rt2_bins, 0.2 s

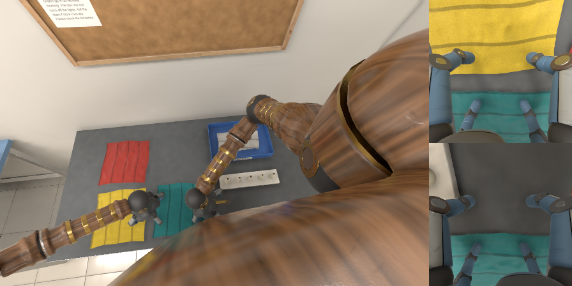R 209 -64 849, -7 -16 -98, -34 93 -13, 139, tips 0 -79 179, 79 0 179, 0 79 179, -79 0 179. L 342 219 849, 8 15 -98, 94 33 13, 139, tips 0 80 179, 79 0 179, 0 -79 179, -79 0 179. Base. Head -28 64. Camera 90 -27 1861, 38 -20 -90, -46 -89 0

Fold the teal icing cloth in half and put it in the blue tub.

0 128 127 126 127 127 128 73 128 128 128 128 128 128 128 128 128 128 128 128 128 128 125 128 128 128 72 128 128 128 128 128 128 128 128 128 128 128 128 128 128 128 128 128
